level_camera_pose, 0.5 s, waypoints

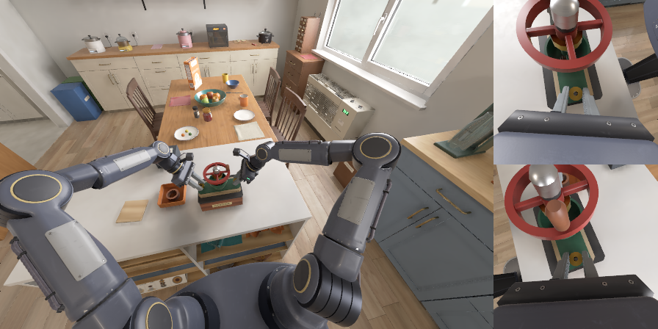R -49 597 458, -56 83 5, 8 0 100, 24. L -205 596 428, 55 83 -5, -8 -1 -100, 26. Base. Camera 721, 0 73 68, 100 0 0
R488649364444583505508500600024 L449649357555583495492499400026 B500500500

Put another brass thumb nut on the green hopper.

R488650364459583537566500575014 L449649358541583463434499425017
